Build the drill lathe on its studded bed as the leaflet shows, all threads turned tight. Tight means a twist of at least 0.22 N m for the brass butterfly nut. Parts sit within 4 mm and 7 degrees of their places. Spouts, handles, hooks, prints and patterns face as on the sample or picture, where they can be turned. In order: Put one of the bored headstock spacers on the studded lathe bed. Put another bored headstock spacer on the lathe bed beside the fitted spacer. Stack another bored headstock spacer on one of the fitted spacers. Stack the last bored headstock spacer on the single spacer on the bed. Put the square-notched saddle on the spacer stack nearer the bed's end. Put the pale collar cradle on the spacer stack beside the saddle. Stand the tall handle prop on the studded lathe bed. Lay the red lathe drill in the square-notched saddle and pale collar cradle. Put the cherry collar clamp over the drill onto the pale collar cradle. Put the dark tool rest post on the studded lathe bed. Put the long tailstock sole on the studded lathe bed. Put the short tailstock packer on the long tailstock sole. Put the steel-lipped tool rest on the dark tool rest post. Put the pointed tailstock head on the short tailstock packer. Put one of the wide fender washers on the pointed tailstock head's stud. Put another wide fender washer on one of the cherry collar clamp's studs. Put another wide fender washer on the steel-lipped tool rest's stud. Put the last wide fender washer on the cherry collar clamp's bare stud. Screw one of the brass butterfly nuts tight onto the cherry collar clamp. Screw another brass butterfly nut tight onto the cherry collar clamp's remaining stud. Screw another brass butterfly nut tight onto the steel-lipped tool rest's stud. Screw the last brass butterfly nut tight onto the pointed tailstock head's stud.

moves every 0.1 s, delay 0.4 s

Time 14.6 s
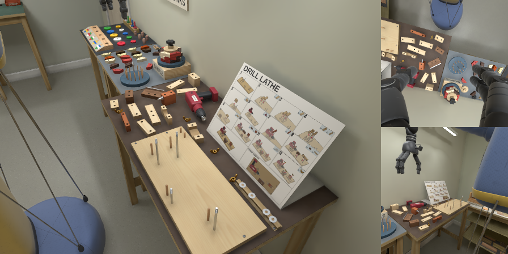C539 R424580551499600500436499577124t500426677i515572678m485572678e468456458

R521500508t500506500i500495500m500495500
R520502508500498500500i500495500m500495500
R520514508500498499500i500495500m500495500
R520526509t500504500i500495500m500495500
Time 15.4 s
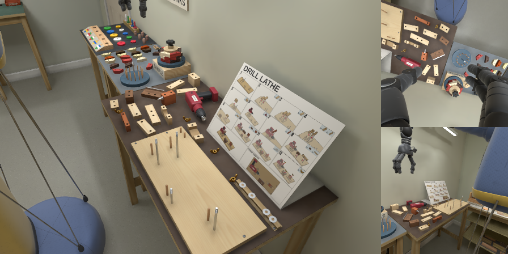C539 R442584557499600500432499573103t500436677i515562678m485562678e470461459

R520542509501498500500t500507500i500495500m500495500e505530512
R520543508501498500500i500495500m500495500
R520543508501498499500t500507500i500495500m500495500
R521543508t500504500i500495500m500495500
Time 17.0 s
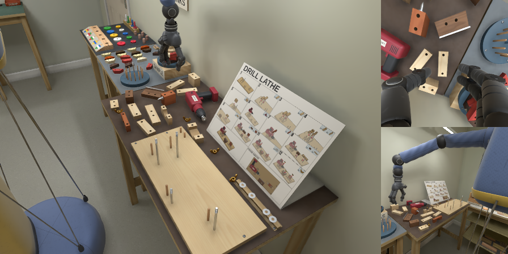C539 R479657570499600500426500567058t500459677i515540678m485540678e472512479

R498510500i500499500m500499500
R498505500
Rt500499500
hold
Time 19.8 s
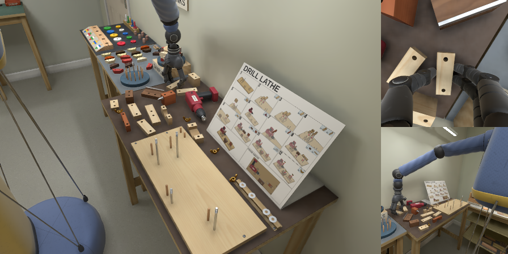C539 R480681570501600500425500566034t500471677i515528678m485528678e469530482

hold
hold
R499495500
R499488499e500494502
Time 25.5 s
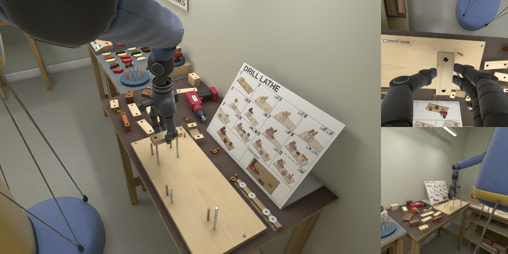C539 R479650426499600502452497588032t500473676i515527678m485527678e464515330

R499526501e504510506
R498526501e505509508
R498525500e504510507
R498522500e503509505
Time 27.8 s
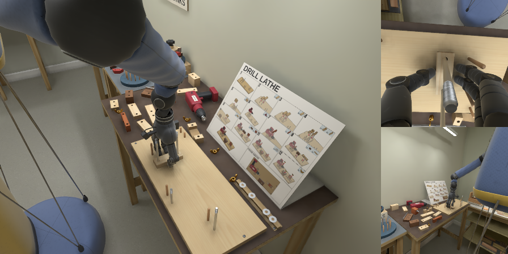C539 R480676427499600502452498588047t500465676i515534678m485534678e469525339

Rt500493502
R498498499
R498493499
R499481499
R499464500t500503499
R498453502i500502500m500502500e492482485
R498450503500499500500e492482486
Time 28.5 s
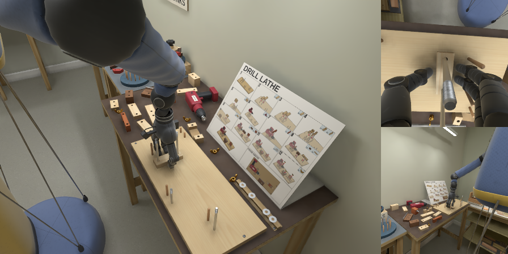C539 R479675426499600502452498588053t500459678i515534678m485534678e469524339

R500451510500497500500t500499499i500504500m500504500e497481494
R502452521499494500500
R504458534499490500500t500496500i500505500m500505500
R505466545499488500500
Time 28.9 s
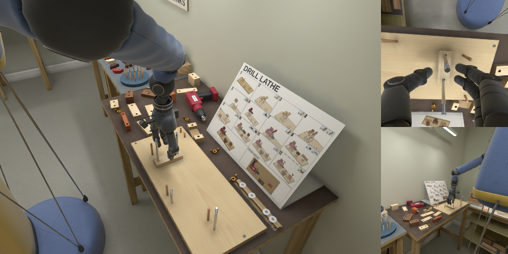C539 R479659427499600503452497587051t500462677i515535678m485535678e466518332

R506475552499486500500t500495500i500506500m500505500
R505484555499485500500m500504500e526491551
R506491556500484500500t500494500i500506500m500506500e524491553
R506496556500484499500t500496500e522493554
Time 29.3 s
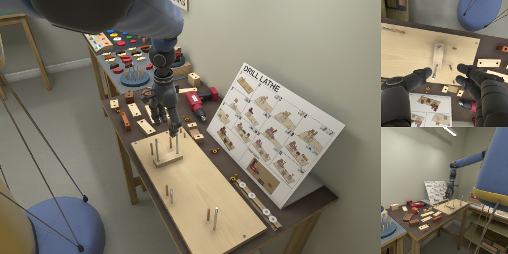C539 R482641442499600503439497579059t500458677i515540678m485540678e470511340

R506498556500484499500t500495500i500506500m500506500
R505499556500484499500i500504500
R505499556500484499500t500495500i500506500m500506500
R506498556500485499500t500496500i500504500m500504500e511499556
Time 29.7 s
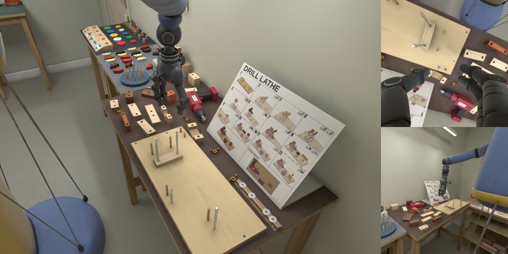C539 R484638463499600502425498566070t500453676i515545678m485545678e481507363

R506498556500485499500t500494500i500505500m500505500e509497555
R506498556500484499500i500504500m500504500e507498553
R506497556501484500500t500494500i500506500m500506500e504500553
R506499556501484499500t500496500i500504500e501501556
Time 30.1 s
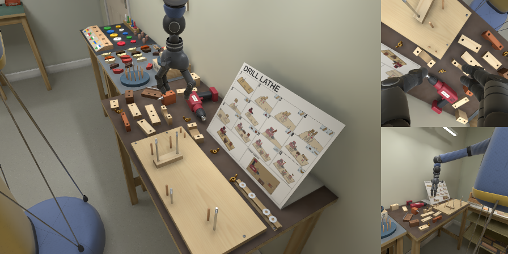C539 R487638486499600501412499547080t500448676i515551678m485551678e487506388

R506499556500484499500t500495500i500506500m500506500e499500556
R506497557500484499500i500504500m500504500e497500557
R505503556500485499500t500495500i500505500m500505500e495504556
R505511554501485499500e493509554
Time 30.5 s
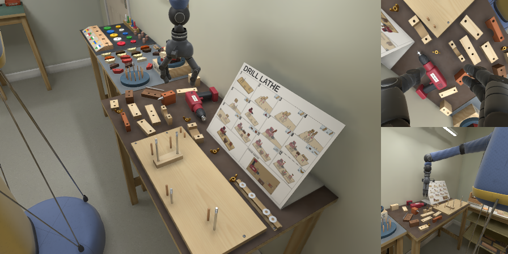C539 R490638510499600501403499525091t500442676i515556678m485556678e489505411

R505522550501486499500t500495500i500505500m500505500
R505530546500487499500
R504537541500489499500t500495500i500505500m500505500
R503541536501490499500i500504500
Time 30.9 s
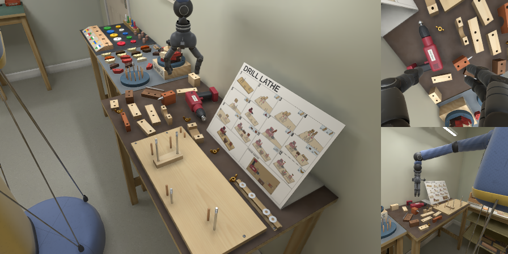C539 R494641536499600500400499500102t500437677i515561678m485561678e487506436

R502542527501492499500t500495500i500506500m500505500
R501541516t500496500i500504500m500504500e488528527
R500536506501498498500t500496500i500503500m500504500e492524517
R499527501t500498500m500502500e495521507
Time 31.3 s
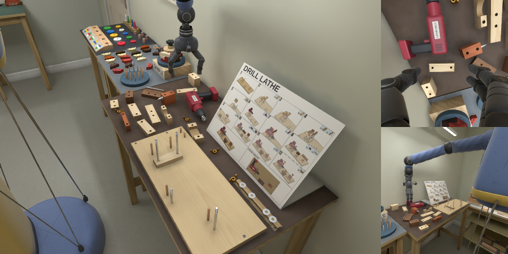C539 R496655551499600500401499485111t500433677i515566678m485566678e481516456

R499519499i500501500
R499510500
R498505500
R498500500500500500500
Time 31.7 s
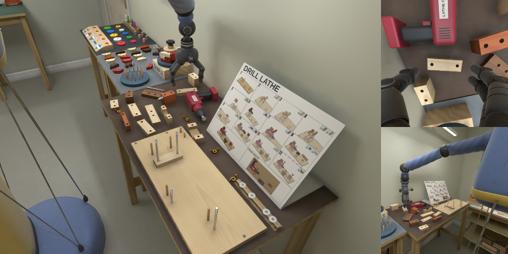C539 R496671556500600500402500480119t500428677i515570678m485570678e478526464

hold
hold
R499502500
R499507500
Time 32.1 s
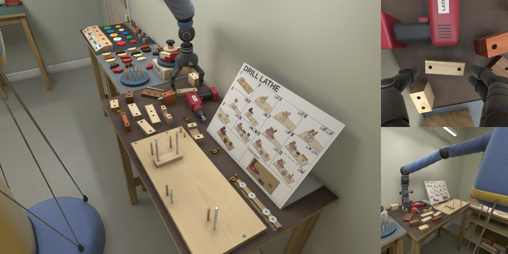C539 R496673556500600500402500480119t500428677i515570678m485570678e478528465

R498513499500501500500
R497516500
R498515500
R499511500
hold
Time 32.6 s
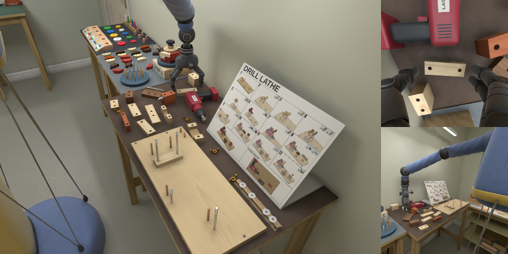C539 R496676555500600500402500481119t500428677i515570678m485570678e477530465

R498501499
Rt500509500i500492500m500492500
Rt500513500i500488500m500488500
Ri500488500m500488500
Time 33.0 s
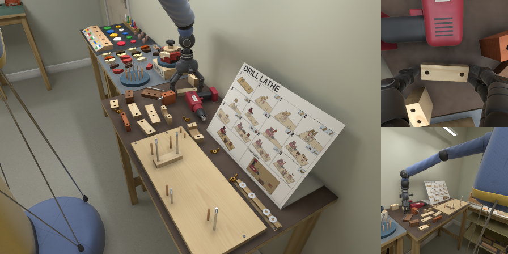C539 R496681555500600500402500481119t500428677i515570678m485570678e476534466

Ri500495500m500495500
Rt500495500i500499500m500499500
Rt500504501i500492501m500492501
Rt500514501i500485501m500484501
Rt500524500i500479500m500479500
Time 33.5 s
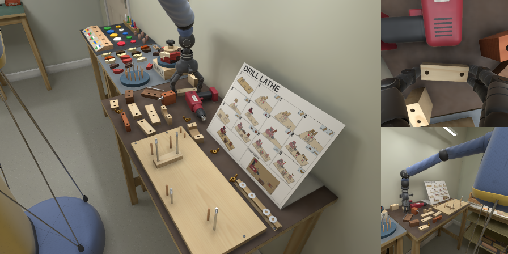C539 R496681555500600500402500481104t500436676i515563678m485563678e476534466

hold
Rt500526498i500478499m500478499
hold
Rt500526498
Rm500477499
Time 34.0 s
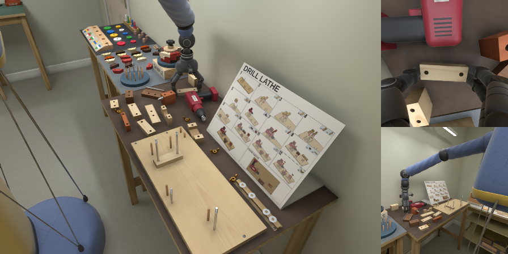C539 R496681555499600500402499481100t500437677i515560678m485560678e476534466

R499498500
R499494500
R499483499t500524499m500478499
R498469497
R497460491500499499500
R494459479500498499500t500523499i500480499m500480499e512470476
R493461467500497500500i500481499m500481499e514468466
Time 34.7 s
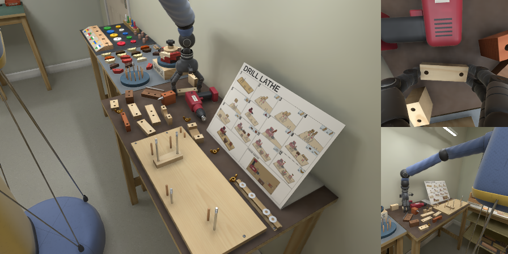C539 R496677555500600500402500481100t500437677i515559678m485559678e477532465

R491463458500497501500t500522499
R490467453499497501500
R489471451499496501500
R488477449499496501500
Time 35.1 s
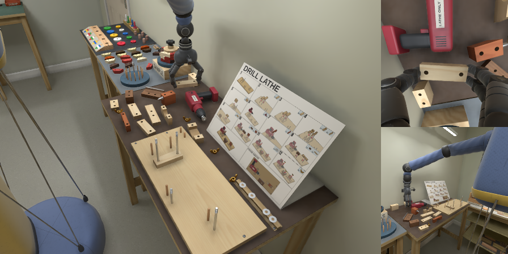C539 R494661545501600501402501478100t500437677i515559678m485559678e482519454

R488483446499496501500
R487490444499496501500e505490451
R488495444499495501500e503491453
R487498444499495501500e501495453
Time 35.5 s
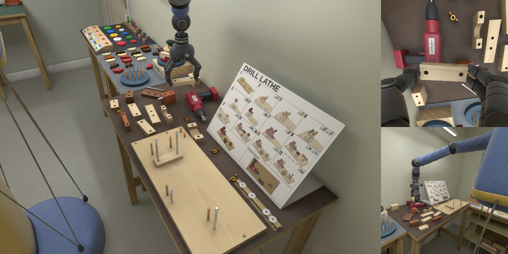C539 R491651527501600501404502474100t500436677i515559678m485559678e487509433

R487499444499496501500e500496449
R487499445500496501500e498507443
R488498445500496500500e495516439
R487501444499495500500t500521499i500482499m500482499e493512441
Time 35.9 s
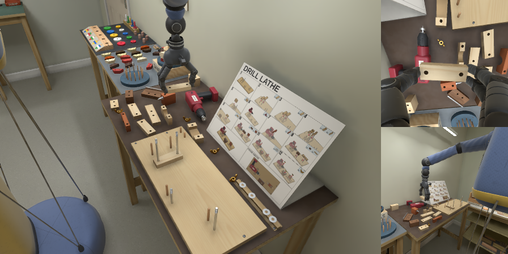C539 R485648501501600501406501467100t500436677i515559678m485559678e489504411

R488499445499495500500
R488497446499496500500
R486500446499496501500e484514439
R487500447500496501500i500484499m500483499e480516436
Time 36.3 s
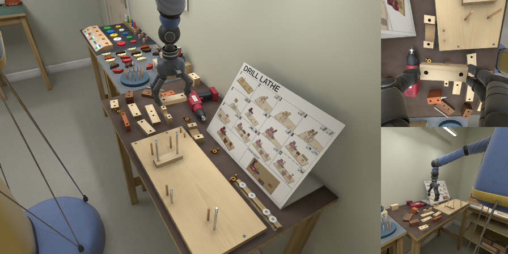C539 R481649480501600501408501461100t500436677i515559678m485559678e487508387

R489503447500496500500m500484499
R490507454499496500500t500520500
R491512465499497500500
R494515479
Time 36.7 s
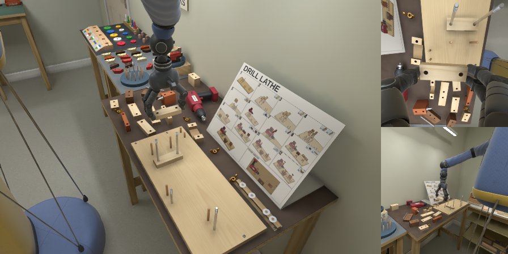C539 R477649457500600501410501456100t500436677i515559678m485559678e481510362

R496515489
R498513496
R498510499t500519500i500485500m500485500
R498506500
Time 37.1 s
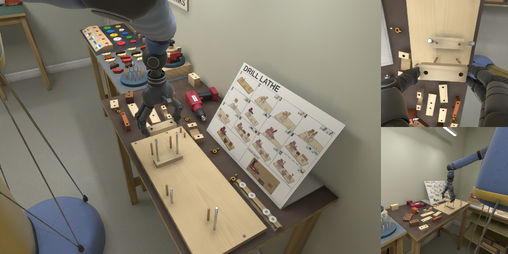C539 R474654441500600501412501452101t500436677i515559678m485559678e474514348

R498502500
R499500500
Rt500520500
R499499500500499500500
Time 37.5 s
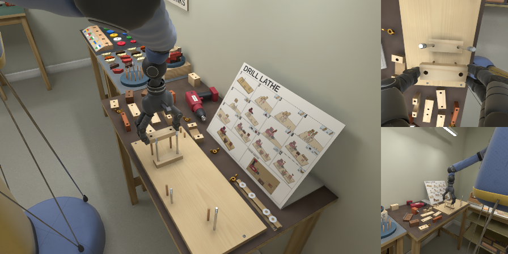C539 R473659440500600500412500452101t500436677i515559678m485559678e474516348

hold
hold
hold
R498499501
R497500501499500500500
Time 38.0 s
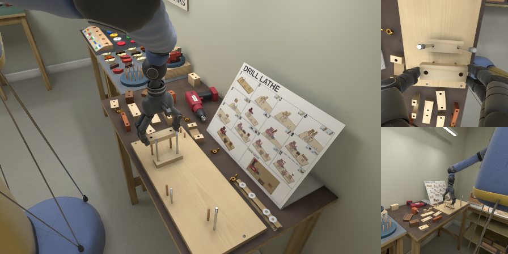C539 R474659440500600500413500452101t500436677i515559678m485559678e474516348

R497501501
R497502501499500501500
R498504500
R498506500
R498509500
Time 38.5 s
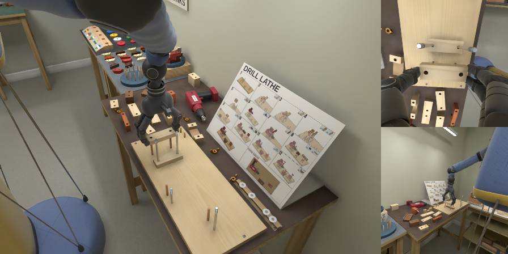C539 R473660440500600500413500451101t500436677i515559678m485559678e475517349

R498512501e500511501
R498518501e499518499
R499523501e499521501
R499523500
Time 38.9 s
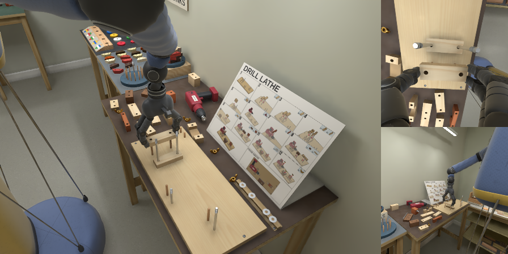C539 R473663440499600499413499451101t500436677i515559678m485559678e475518350

R499520500
R498513500
R498507501
R499502501
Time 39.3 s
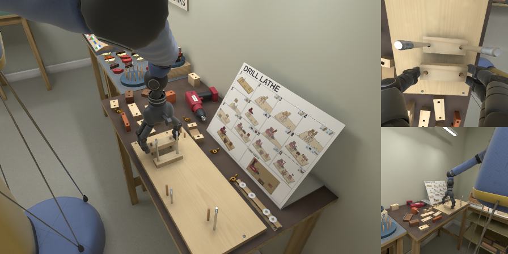C539 R473673440499600499413499451101t500436677i515559678m485559678e476525352

hold
hold
Rt500511500i500492500m500492500
Rt500501500i500500501m500500501
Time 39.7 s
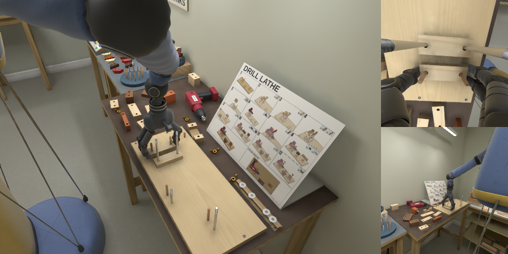C539 R473677440499600499413499451101t500436677i515559678m485559678e476528353

Rt500498500i500502500m500502500
Rt500497500i500503500m500503500
Rt500496500i500503500m500503500
Rt500493500i500507500m500507500
Rt500495500m500508500
Rt500498500
Rt500501500m500502500
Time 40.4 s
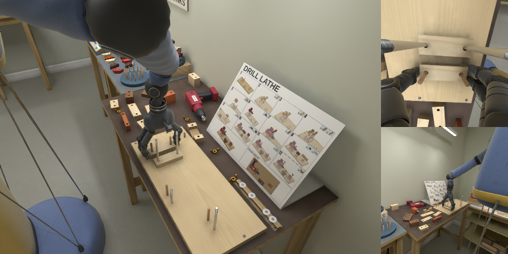C539 R473677440499600499413499451108t500432677i515563678m485562678e476528353

hold
hold
Rt500501500
hold
hold
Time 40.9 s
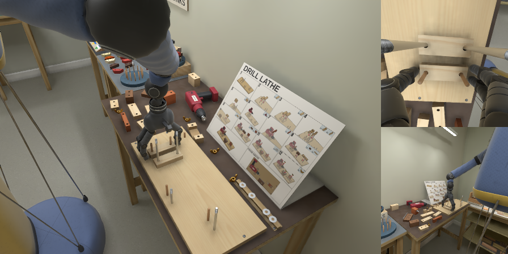C539 R473677440499600499413499451117t500430676i515568678m485569678e476528353

R498496500
R498492500t500503500i500499499m500497499
R499484501t500505501i500498500m500498500
R498479503t500511501i500493501m500493501
R494479510500499500500t500500501i500499500m500499500
R490483517500498500500t500505500i500494500m500493500e506492511
R487489525500498500500t500497499i500499499m500499499
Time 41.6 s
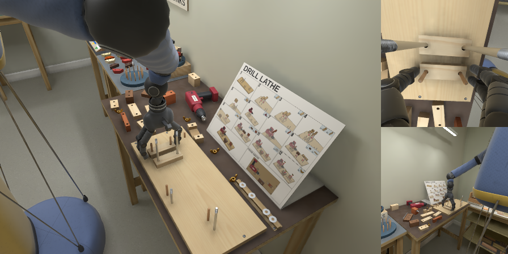C539 R473673441499600499413499451111t500433677i515567678m485567678e476526352

R484494531500497499500t500501499i500496500m500496500
R482498533500497500500t500501499i500496500m500497500
R483498533500497500500t500504500i500495500m500495500
R483498533500497500500t500504500i500495500m500495500
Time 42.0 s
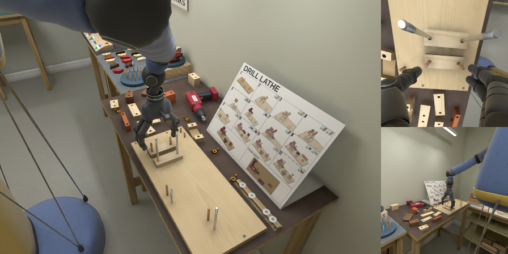C539 R470667447499600500414499450103t500437677i515562678m485562678e478523356

R482498533501497499500t500504500i500495500m500495500e510502532
R482498531501497500500i500495500m500495500e508502533
R484498529500497500500t500506500i500495500m500495500
R488498524500498500500t500503500i500495500m500495500
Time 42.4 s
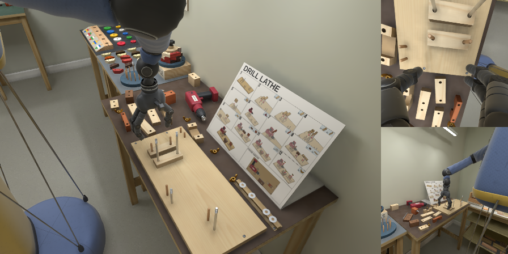C539 R463667461500600500416500446096t500439677i515558678m485558678e483526370

R491499516500498500500t500507500i500495500m500495500
R494500508t500504500i500495500m500495500
R496502504t500505500i500495500m500495500
R498504501t500505500i500496500m500495500
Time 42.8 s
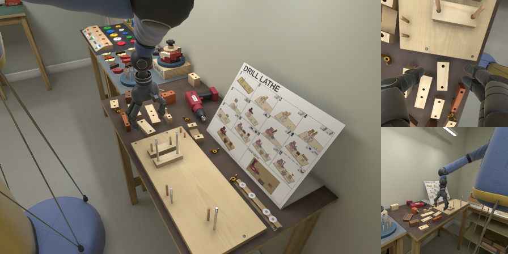C539 R457666473500600500418500443086t500444677i515552678m485552678e486527384

R498505501t500505500i500495500m500495500
R499505500t500505500i500495500m500495500
R499505501t500505500i500495500m500495500
R499505500t500505500i500495500m500495500
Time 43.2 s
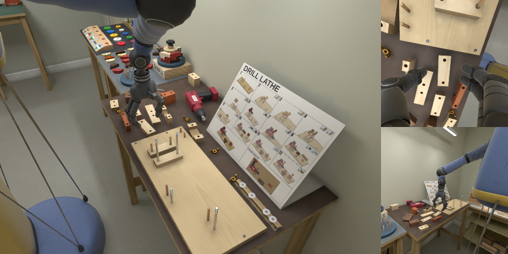C539 R456668475500600500419500442075t500449677i515547678m485547678e486528386

R498504500t500505500i500495500m500495500
R498504500t500505500i500495500m500495500
R498504501t500505500i500496500m500496500
R499504501t500502500i500498500m500498500
